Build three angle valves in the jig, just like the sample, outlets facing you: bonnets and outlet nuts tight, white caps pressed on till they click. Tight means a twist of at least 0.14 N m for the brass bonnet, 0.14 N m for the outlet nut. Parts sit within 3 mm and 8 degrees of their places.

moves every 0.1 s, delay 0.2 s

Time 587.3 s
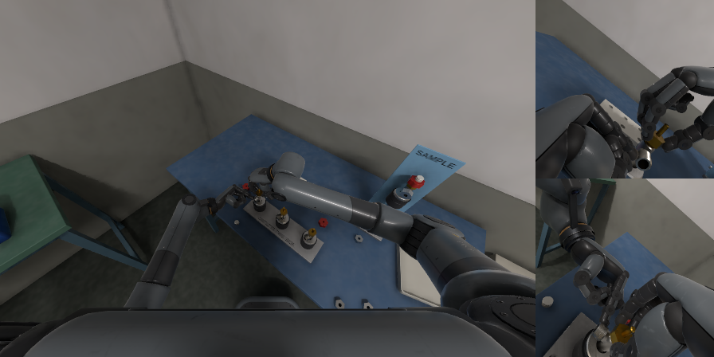C551 R492643350502600499426502567018t516530623i525564625m506564623r487541557e585597286 L480653347595527487486501401000t523456581i524452624m506456575r487460567e425622243 E500552

R500500500501553500500m500498500
R499500500501552499500t503512497i499492498m500497499e454517494 Li500499500
R499500500501537499500t502511497
hold
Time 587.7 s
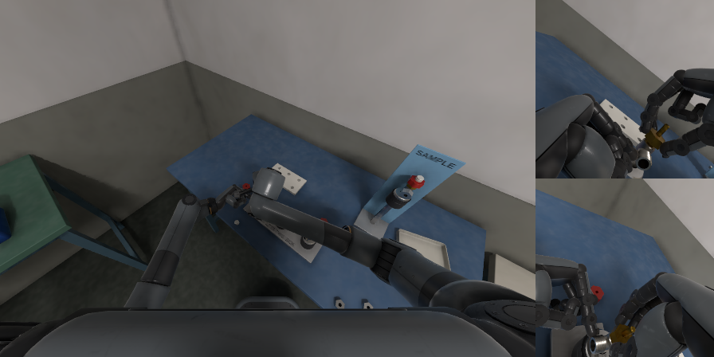C551 R492643350501600500496500600019t517529623i525564625m506564624r486542556e571610278 L480653347595527487486501401000t523456581i523453624m506456575r487460567e425622243 E500552

R501499500500503499500t502509498i499493498m500499499
Rt502506499i499494499m500499500
Rt502505499m500501500r500500501
R499500500
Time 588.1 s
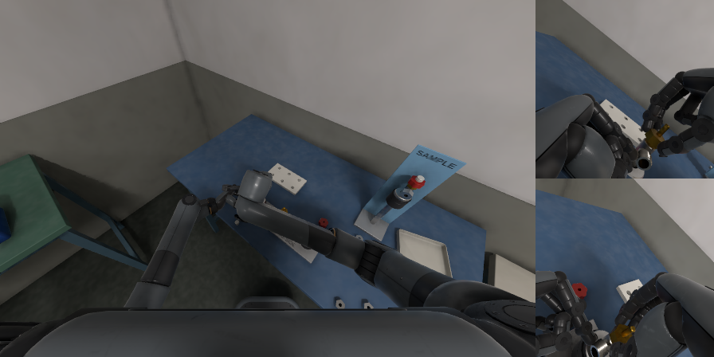C551 R492643349502600500519499598019t516529623i525564625m506564624r486543556e562613277 L480653347595527487486501401000t523456581i524453624m506456575r487460567e425622243 E500552

Rt501505499i500495498
Rt501502500i500498499
R500499500t500499500i500501500r500500499
Ri500501500m500501500
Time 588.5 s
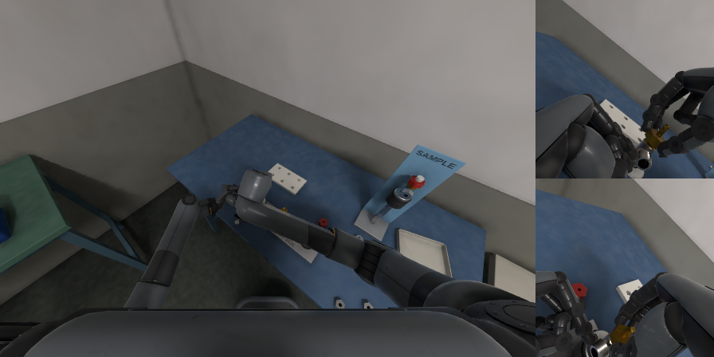C551 R492643350502600500519499598020t517529623i525564625m506565624r486543557e562612277 L480653347595527487486501401000t523456581i524453624m506456575r487460567e425622243 E500552

Rt500499500i500502500m500502500
Rt500498500i500503500m500503500 Li500498501
Rt500496500i500505500m500505500r500500501
Rt501492500i501509500m500507501r500499505 Li500499500
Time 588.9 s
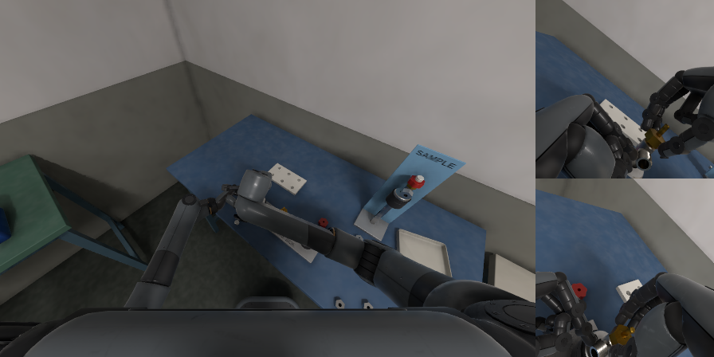C551 R491643350502600500519499598023t516527624i525566625m506567624r486543556e562612278 L480653347595527487486501401000t523456581i523453624m506456575r487460567e425622243 E500552

Ri501507500 Li500501500
Rt500496500r500499505
Rt500499500i500501500r500499505 Li500501500
Rr500499505
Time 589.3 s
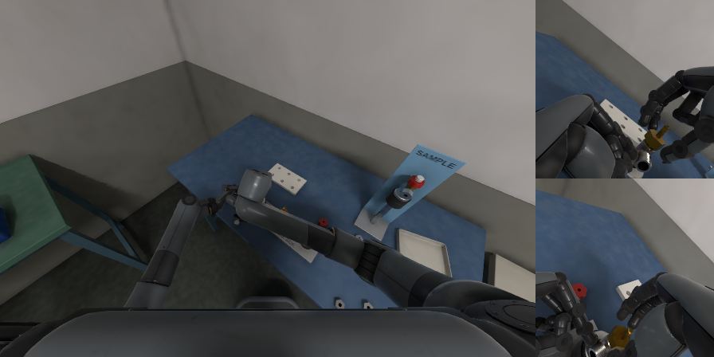C551 R491643350502600500519499598038t517520624i526574625m506573625r487541561e562612278 L480653347595527487486501401000t523456581i524452624m506456575r487460567e425622243 E500552

hold
Rr500500502
R501500500500499500500r500500501
R501499500500483500500
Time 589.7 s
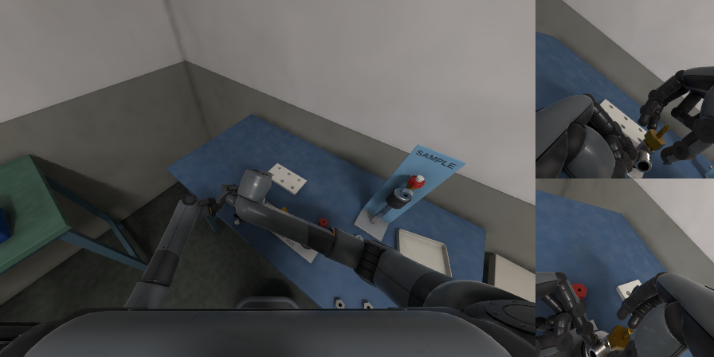C551 R491643350502600500519499598039t517519624i526575625m506574625r487540566e562612278 L480653347595527487486501401000t523456581i524452624m506456575r487460567e425622243 E500552

R500498499500462500500
R501498499500451500500
R502497500500448501500e544475513
R501497500500448501500
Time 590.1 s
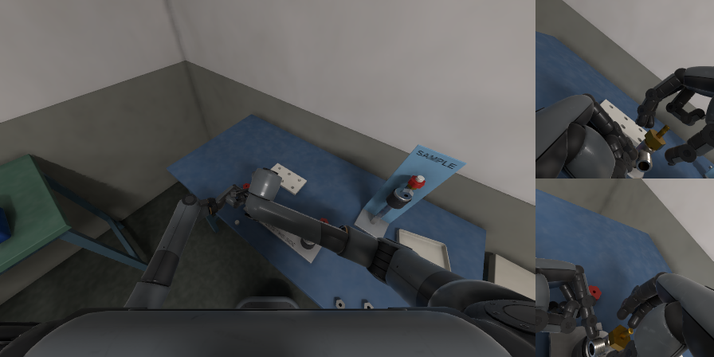C551 R491643349502600500481500598039t517519624i526575625m506574625r487540567e569611278 L480653347595527487486501401000t523456581i524452624m506456575r487460567e425622243 E500552

R501498500500448501500
R500499501500448501500
R501499502500448500500e505464530
R501499502499448500500
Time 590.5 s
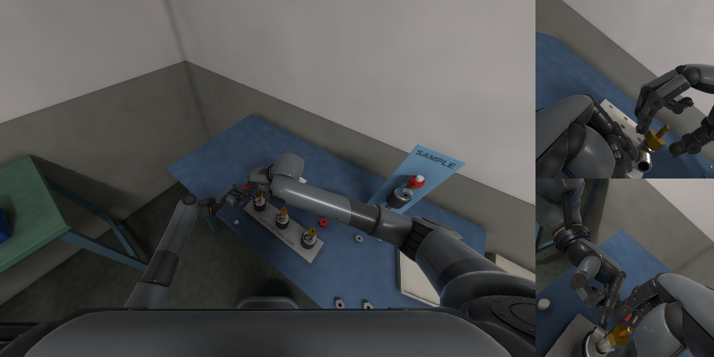C551 R492642350502600501417502556039t517519624i526575625m506574625r487540567e585598285 L480652347595527487486501401000t523456581i524452624m506456575r487460567e425622243 E500552

R500498501499448500500
R499498500499448501500
R499499500499448501500
R499500500499448500500
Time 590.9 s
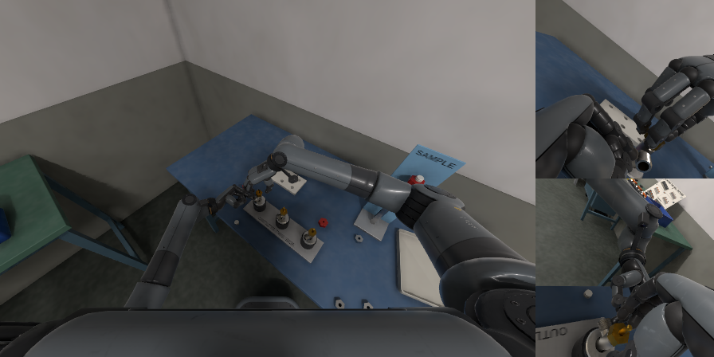C551 R492641350502600501402502482039t517519624i526575625m506574625r487540567e582585298 L480653347595527487486501401000t523456581i524452624m506456575r487460567e425622242 E500552

R499500500500448499500
R499501500500448499500
R499501499500449499500
R500500499500465499500
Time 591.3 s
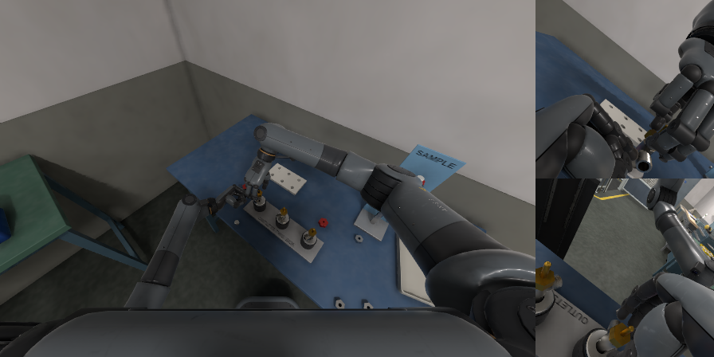C551 R492641350501600501443502418039t517519624i526575625m506574625r487540567e564579308 L480653347595527487486501401000t523456581i524452624m506456575r487460567e425622242 E500552

R500499500500486499500
hold
hold
hold
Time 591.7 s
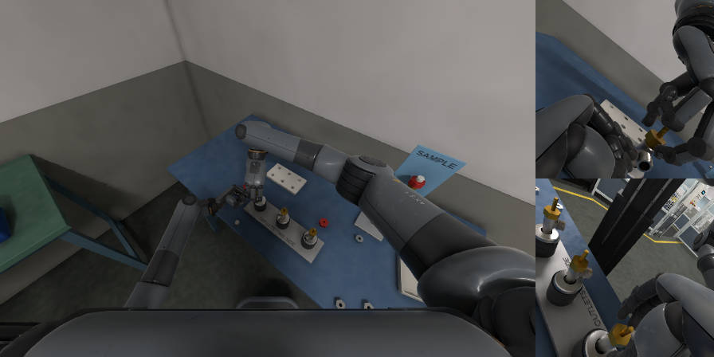C551 R492641350501600501481501402039t517519624i526575625m506574625r487540567e549575311 L480653347595527487486501401000t523456581i524452624m506456575r487460567e425622243 E500552

hold
hold
R499500499
hold
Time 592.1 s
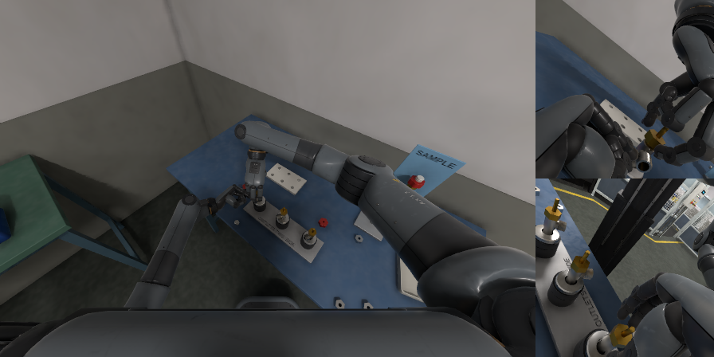C551 R492641350501600501481501402039t517519624i526575625m506574625r487540567e548575310 L480653347595527487486501401000t523456581i524452624m506456575r487460567e425622243 E500552

hold
hold
R500501500t500502500i500496500m500498500
R499502500t500507500i499493500m500495500
Rt500510500m500495500
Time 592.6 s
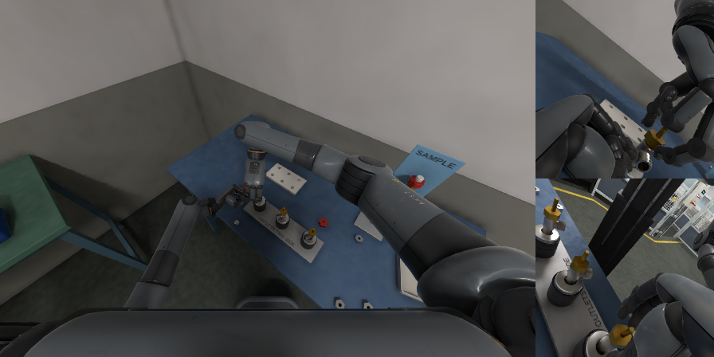C551 R491641350501600501481501402039t517519624i526575625m506574625r487540567e548575311 L480652347595527487486501401000t523456581i524452624m506456575r487460567e425622243 E500552

Rt500505500i499493500m500495500
Rt500504500m500495500
R500500500499503500500i500497499m500498499
R500500500500521500500t501511497i499493498m500495498r500500498
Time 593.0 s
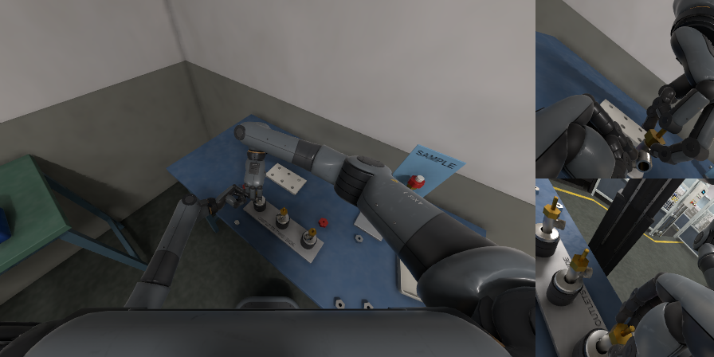C551 R491642350501600501481501402025t517527624i525568625m506569625r487540567e548575310 L480652347595527487486501401000t523456581i524452624m506456575r487460567e425622243 E500552

R501500500500541500500t502519494i499489497m500492497r500500497e544512494
R502500500500551501500t502514496i499492498m500495498
R502500499500552501500t502514496i499489497m500494498r500500497
R501499499500552501500r500500497
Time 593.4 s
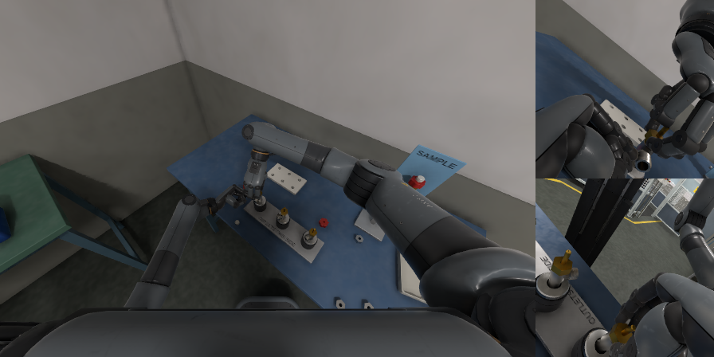C551 R491642350502600501451502413018t516530623i525565625m506564623r487540565e557578309 L480653347595527487486501401000t523456581i524452624m506456575r487460567e426622243 E500552

R500499499500552501500m500495499e547510478 Li500501500
R499500500500552501500t502512497i499491498m500497500r500500497 Li500501499
R500500500500552501500t502510497i499492498m500498499 Li500502499
R500499499501551501500t502509498i499493498r500501497 Li500503499
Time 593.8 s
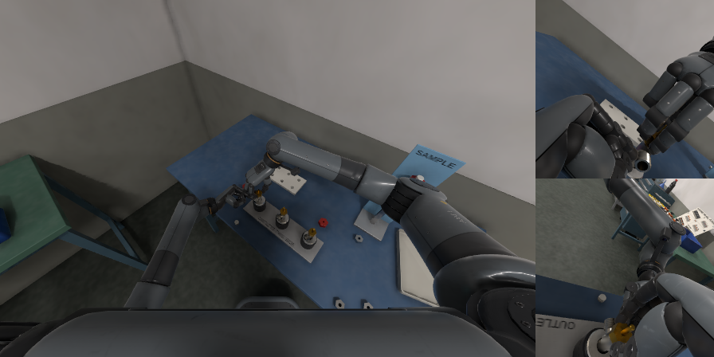C551 R492643350502600500404502473018t516530623i525565625m506563623r487540561e578584301 L480652347595527487486501401000t523456581i524452624m506456575r487460567e425622243 E500552

R499499499501549501500t502506499i500495499m500500499e507529472 Li500498501
R498499499501550501500t502506499r500501498 Li500500501
R498500500501552500500r500501499 Li500502499
R499500500501552500500r500501499
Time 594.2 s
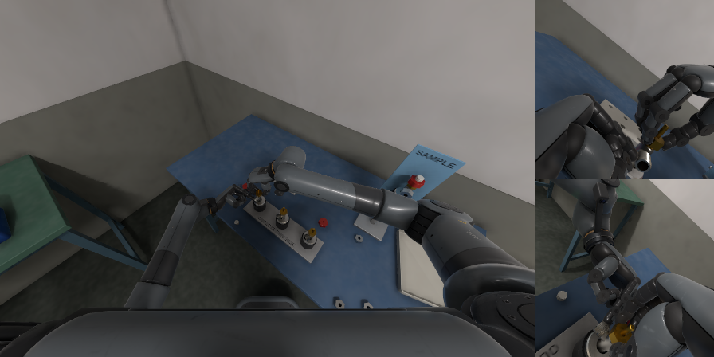C551 R492643350502600500412502547019t516529623i525565625m506563623r487541558e587592290 L480652347595527487486501401000t523456581i523453624m506456575r487460567e425622243 E500552

R499499500501552500500t502506499m500500501
R499500500501552499500e457523491 Li500500501
R499500500501550499500r500500501
R499500500501532499500t502505499i500496499 Li500501500
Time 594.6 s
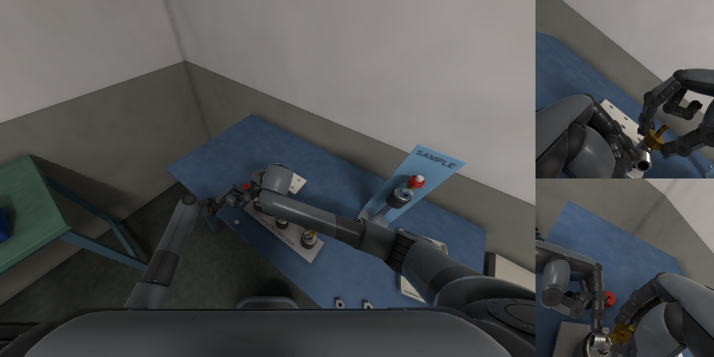C551 R491643350501600500471501596020t516529624i525565625m506564623r486542557e576607280 L480652347595527487486501401000t523456581i523453623m506456575r487460567e425622243 E500552

R499499500500512499500t502504499r500500502 Li500503499
Rt502503499i500497499r500499502
Rm500501500r500499502
Rt501503499r500499502 Li500503499
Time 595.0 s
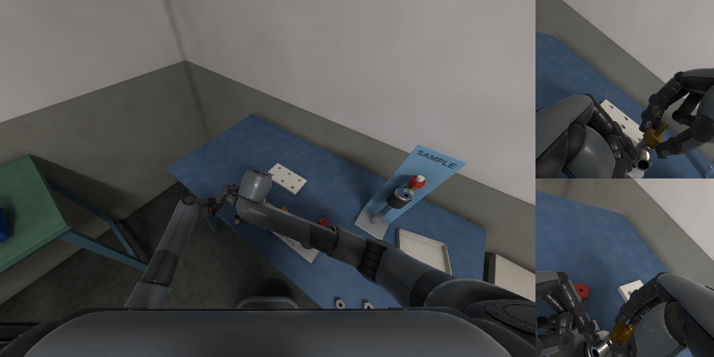C551 R491643349501600500519499598020t517528624i525565625m506564624r487542558e563612279 L480652347595527487486501401000t523456581i524452624m506456575r487460567e425622243 E500552

Rt501504499
Rm500499499
Rt500501500i500499500m500499500r500500499
R500499500t500499500i500501500m500501500
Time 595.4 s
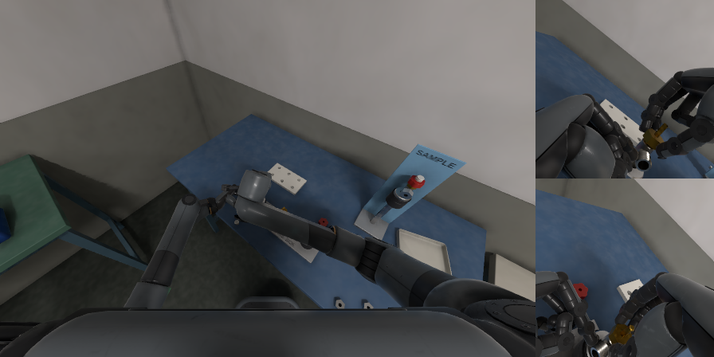C551 R491643350501600500519499598021t517528623i525565625m506565624r487541561e563612279 L480652347595527487486501401000t523456581i523453624m506456575r487460567e425622243 E500552

Rt500498500i500502500
Rt500498500i500502500m500503500
Rt501498500i500503500m500503500 Li500502499
Rt500495500i501507500m500506500r500500501 Li500501500
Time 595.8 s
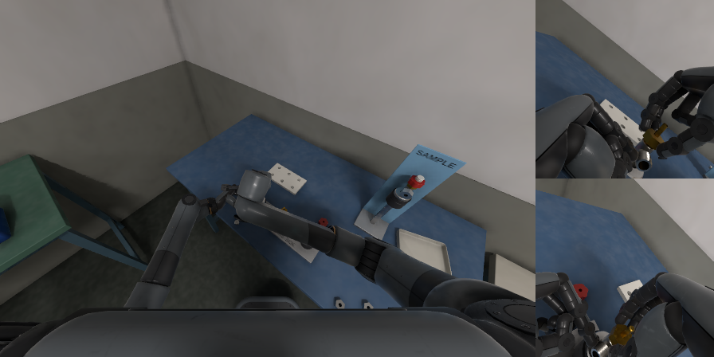C551 R491643350501600500518499598023t516526624i525566625m506565624r487541560e562612279 L480652347595527487486501401000t523456581i523453624m506456575r487460567e425622243 E500552

Rt500493500i501508499m500507500r500499504 Li500499500
Rt500495500i501505499r500499505 Li500499500
Ri500502500r500499505 Li500501500
hold
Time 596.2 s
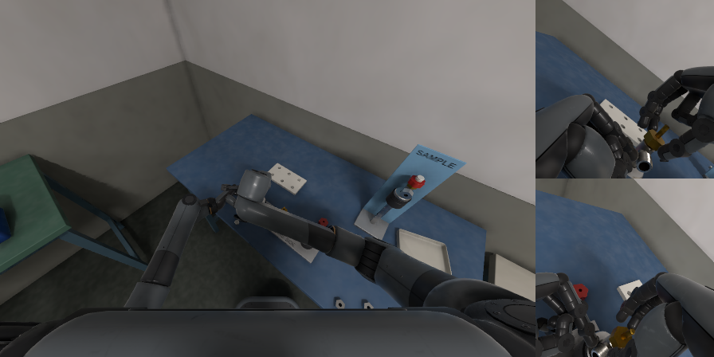C551 R491643350502600500519499598034t517522624i526572625m506571624r487541561e563612279 L480652347595527487486501401000t523456581i523453624m506456575r487460567e425622243 E500552

Rr500500502
R500500500500497500500 Li500499500
R501499500500479500500 Li500501500
R501498499500459500500e541486505
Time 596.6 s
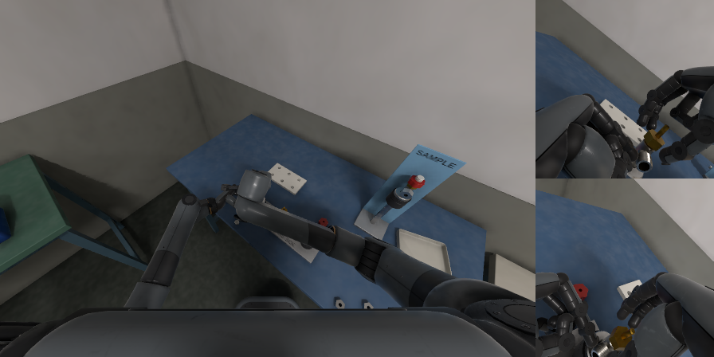C551 R491643350502600500519499598039t517519624i526574625m506574624r487540566e563612279 L480652347595527487486501401000t523456581i523453624m506456575r487460567e425622243 E500552

R502497499500449500500
R502497499500448500500
R501497500500448501500 Li500501500
R500498501500448501500 Li500500501
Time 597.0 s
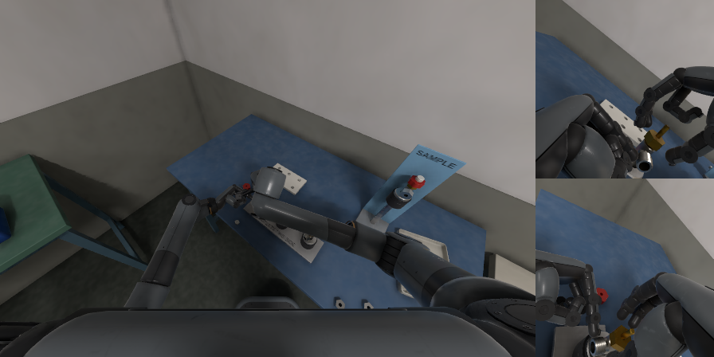C551 R491643350503600500468501595039t517519624i526574625m506574624r487540566e576606281 L480652347595527487486501401000t523456581i523453624m506456575r487460567e425622243 E500552

R500499501500448501500
R501499502499448501500
R501499502499449500500
R500498501500449500500e476482526
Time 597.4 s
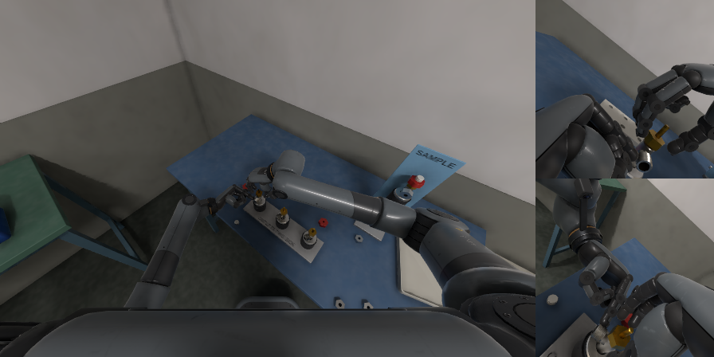C551 R492642350503600501410502544039t517519624i526574625m506574624r487540566e587592290 L480652347595527487486501401000t523456581i523454623m506456575r487460567e425622243 E500552

R499497500500448501500
R498498500499447501500
R498499500499447500500
R498500500499448499500
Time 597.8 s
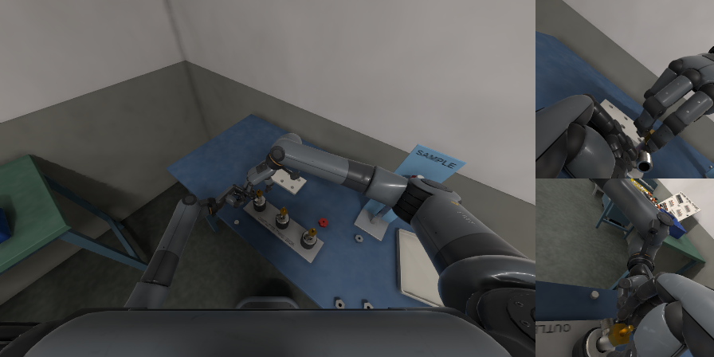C551 R492641350502600502405502469039t517519624i526574625m506574624r487540566e578582302 L480652347595527487486501401000t523456581i523453623m506456575r487460567e425622242 E500552

R499501500500448499500
R499501499500451499500
R499500499499470499500
R500499499499489499500
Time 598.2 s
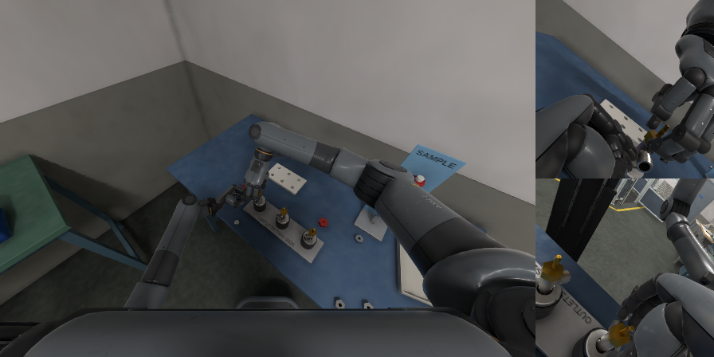C551 R492641350501600501455502411039t517519624i526574625m506574624r487540566e556577310 L480652347595527487486501401000t523456581i523453623m506456575r487460567e425622242 E500552

hold
hold
hold
R499500500
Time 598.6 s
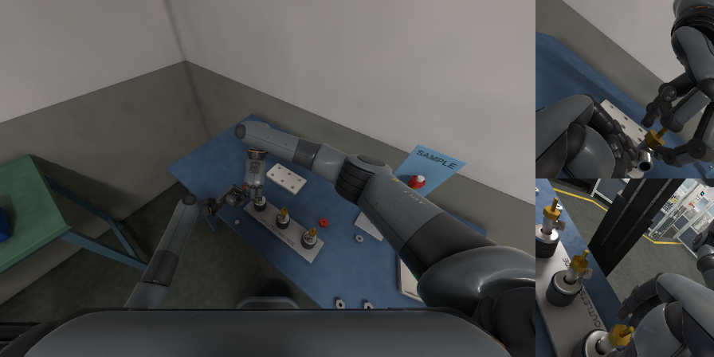C551 R492641350501600500481501402039t517519624i526574625m506574624r487540566e548575311 L480652347595527487486501401000t523456581i523453623m506456575r487460567e425622243 E500552

Rt500506500i499494500m500495501
R500501500t500511500m500490501
Rt500507500i499494499m500493500
Rt500504500i499494500m500494500
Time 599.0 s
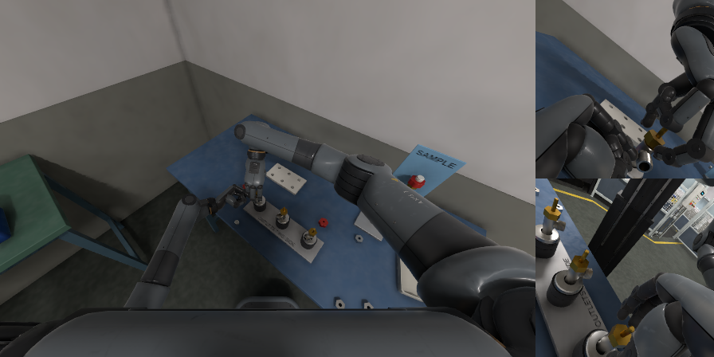C551 R491641350501600500481501402037t517520624i526573625m506573624r487540566e548575311 L480652347595527487486501401000t523456581i523453623m506456575r487460567e425622243 E500552

Rt500499500i500498500m500499500
Rt501507498i500496499m500496498r500500499
R500501500500512500500t502517495i499492497m500491496r500500497
R500501500500533500500t502522493i499489497m500489496e535507497
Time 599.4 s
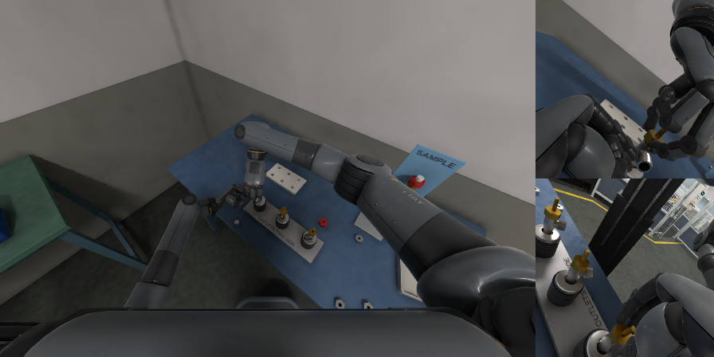C551 R491642350501600500481501402022t517527624i525566625m506565625r487540566e547575311 L480652347595527487486501401000t523456581i523453623m506456575r487460567e425622243 E500552

R501500500500547500500t502519494i499490497r500500497 Li500497501
R502500499500551501500t502519494r500500497
R502500499500552501500t502517495m500491497 Li500497501
R501500499500552501500t502516495i499492498m500492497r500500497e550510479 Li500503500
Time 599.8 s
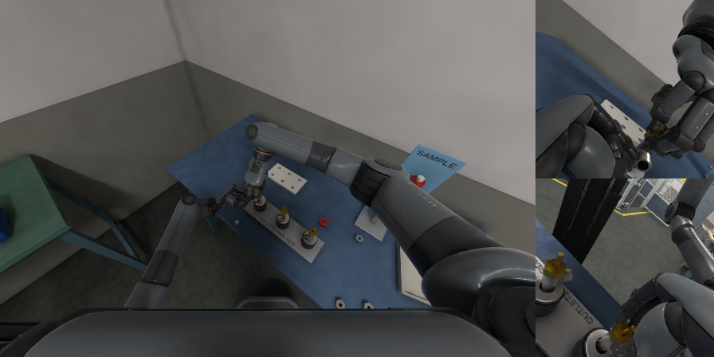C551 R491642350502600501443502418018t517530623i525565624m506563624r487540563e560578309 L480652347595527487486501401000t523456581i524452624m506456575r487460567e425622242 E500552

R499500500500552501500t502514496i499493498m500493497r500500497
R500500500500550501500t501512497i500494499m500494498 Li500504499
R500500499501549501500t501511497i500495499m500495498r500501498
R499500499501549501500t501510498 Li500502499
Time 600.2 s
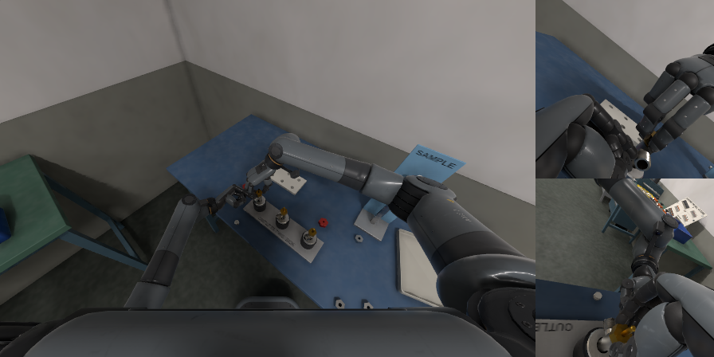C551 R492643351502600500402502483018t517529623i525564624m506563624r487540560e581583301 L480652347595527487486501401000t523456581i524451624m506456575r487460567e425622243 E500552

R499500498500550501500t501509498i500496499m500496499r500501499 Li500503499
R499500499501551501500t501508498r500501499
R498500500501552500500t501508498i500497499m500497499r500501499
R498500500501552500500t501507498r500501499 Li500502499
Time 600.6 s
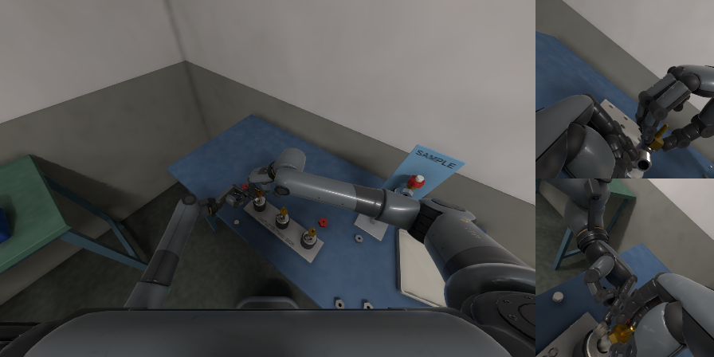C551 R492643350502600499416502554019t517529623i525565624m506563624r487541558e588591290 L480652347595527487486501401000t523456581i523453624m506456575r487460567e425622243 E500552

R499500501501552500500r500501499
R499500501501552499500
R499500500500544499500t501509498m500496498 Li500501499
R499500499501524499500t502511497i500496499m500495498
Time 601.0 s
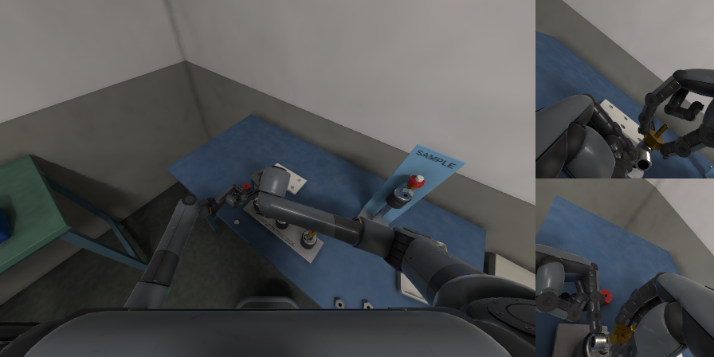C551 R491643350501600500478500598019t516528623i525565624m506563625r486542557e576606282 L480652347595527487486501401000t523456581i523453624m506456575r487460567e425622243 E500552

R500500500501508499500
Rt502512497i500494499m500494498 Li500500499
Rt502512497
Li500499500
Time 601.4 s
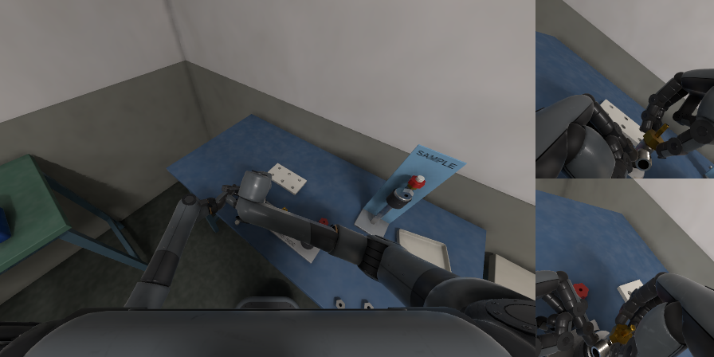C551 R491643350501600501519499598019t516529623i525565624m506563624r486543556e564611280 L480652347595527487486501401000t523457581i523453624m506456575r487460567e425622243 E500552

Rt501510497i500495498m500495498
Rt501504499i500498499m500498499
R500499500t500499500i500501500m500501500
Rt500499500
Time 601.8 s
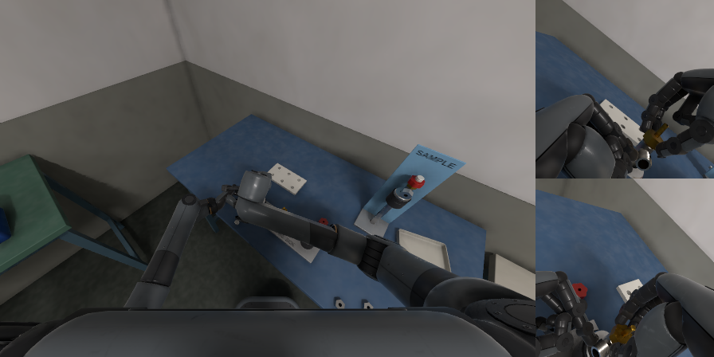C551 R491643350502600501519499598019t517529623i525564625m506563624r486543556e564611280 L480652347595527487486501401000t523457581i523453624m506456575r487460567e425622243 E500552

Rt500499500i500502500m500502500 Li500499500
Rt500498500i500503500m500502500
Rt500496500i501505500m500505500r500500501 Li500498501
Rt500492500i501507500m500509500r500499505
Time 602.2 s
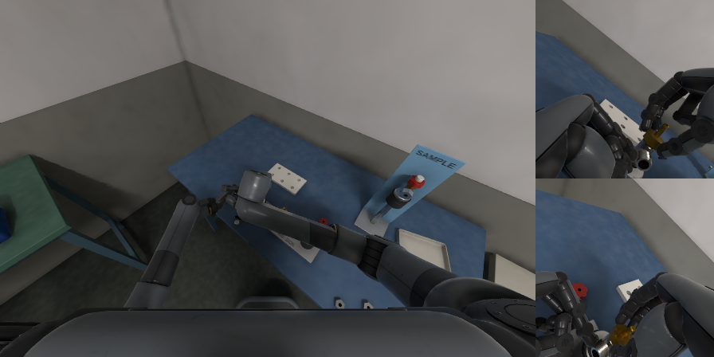C551 R491643350502600501519499598022t516527623i525566625m506565625r486543556e564611280 L480652347595527487486501401000t523457581i523453624m506456575r487460567e425622243 E500552

Rr500497506 Li500499500
Rt501496500i500504500r500498507 Li500501500
Rr500499505
Rr500500504
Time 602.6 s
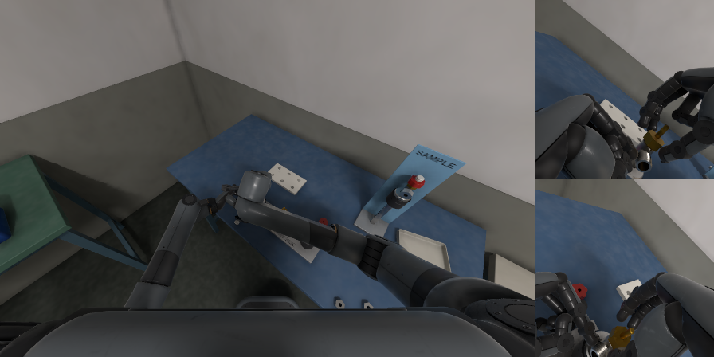C551 R491643350502600501519499598036t516520623i526573624m506573625r487541560e564611280 L480652347595527487486501401000t523456581i524452624m506456575r487460567e425622243 E500552

hold
Li500501500
R500500500500498500500r500500501
R500499500500482500500e519493504
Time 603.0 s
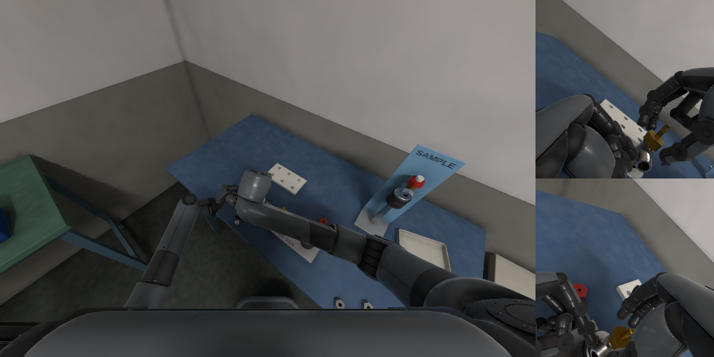C551 R491643350502600501519499598039t517519623i526574625m506574625r487540566e564611280 L480652347595527487486501401000t523456581i524452624m506456575r487460567e425622243 E500552

R500498499500462500500
R502498499500451500500
R502498499499448500500
R501497500499448501500
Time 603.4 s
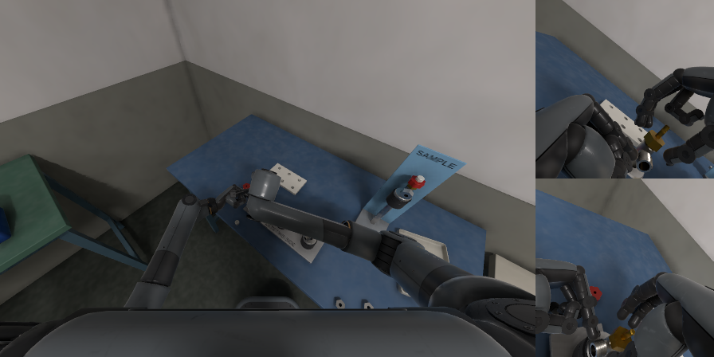C551 R491643350502600501481500598039t517519623i526574625m506574625r487540567e572608281 L480653347595527487486501401000t523456581i524452624m506456575r487460567e425622243 E500552

R500498500500448501500
R501499500500449501500
R501499501500450501500
R501498502500451500500
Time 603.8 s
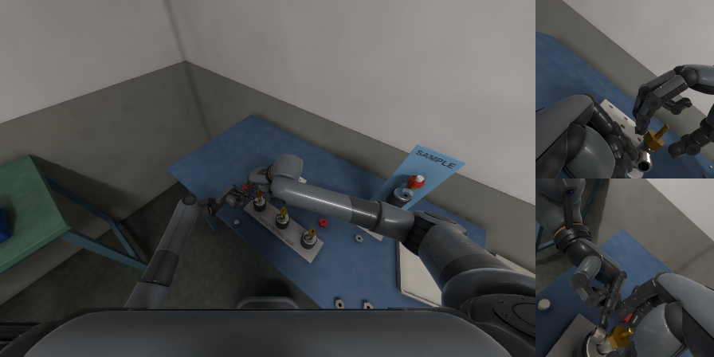C551 R492642350503600501417502556039t517519623i526574625m506574625r487540567e586595288 L480652347595527487486501401000t523456581i524452624m506456575r487460567e425622243 E500552

R501499502499451500500
R500498501499450501500
R498498500499449501500
R498499500499448500500
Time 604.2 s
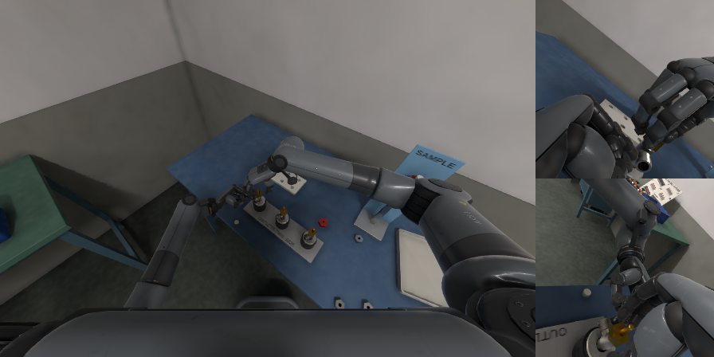C551 R492642351502600501401502486039t517519623i526574625m506574625r487540567e584581300 L480652347595527487486501401000t523456581i524452624m506456575r487460567e425622243 E500552

R499501500499447499500
R499501500500447499500
R499501499500448500500
R499500499499462499500
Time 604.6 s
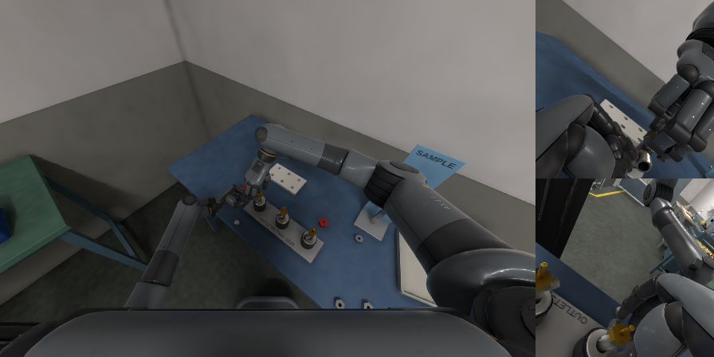C551 R492642351501600501440502420039t517519623i526574625m506574625r487540567e565577308 L480653347595527487486501401000t523456581i524452624m506456575r487460567e425622242 E500552

R500500499500483499500
R501500499
hold
hold
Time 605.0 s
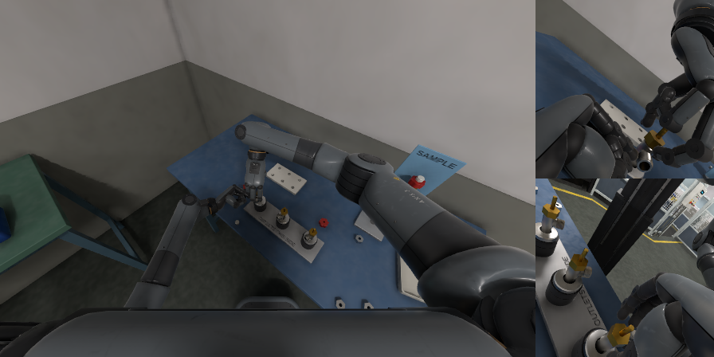C551 R492642350501600501480501402039t517519623i526574625m506574625r487540567e549574311 L481653347595527487486501401000t523456581i524452624m506456575r487460567e425622243 E500552

hold
R499501500t500503500i500497500m500497500
Rt500508500i499492500m500491500
Rt500502500i500499500m500499500
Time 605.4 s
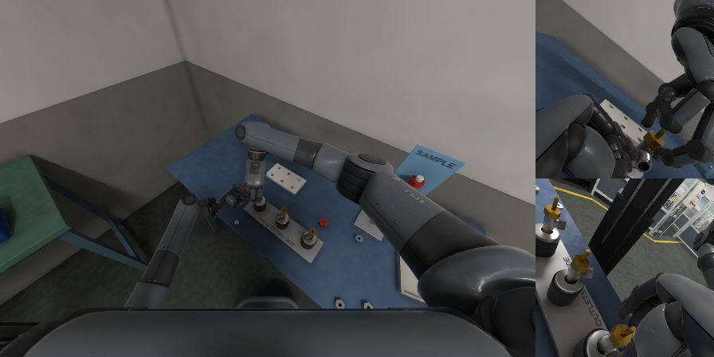C551 R491642350501600501480501402039t517519623i526574625m506574625r487540567e548574311 L480653347595527487486501401000t523456581i524452624m506456575r487460567e425622243 E500552

Rt500510498i500496499m500496498r500500498
Rt500502500i500497500m500496500r500500501
R500501500499503500500m500496500r500500501
R500501500500521500500t500500501i500497500m500497501r500500501
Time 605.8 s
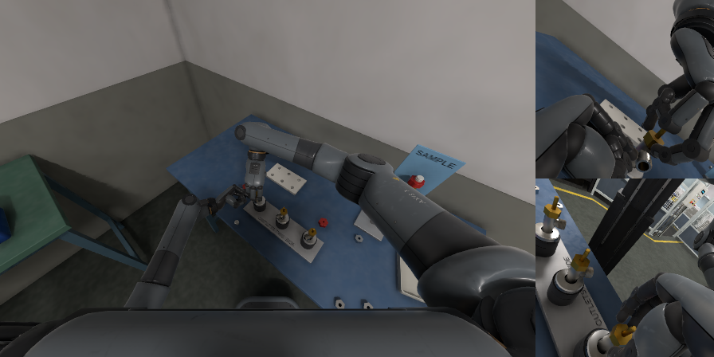C551 R491642350501600501480501402026t517526622i526569624m506569624r487540566e548574311 L480652347595527487486501401000t523456581i524452624m506456575r487460567e425622243 E500552

R500500499500541500500t500502501i500497500m500498500e544509496
R503500499500550500500
R503499499500552501500t500504499m500498499r500500499
R501499499500553501500t501513496i500494498m500494497r500500497
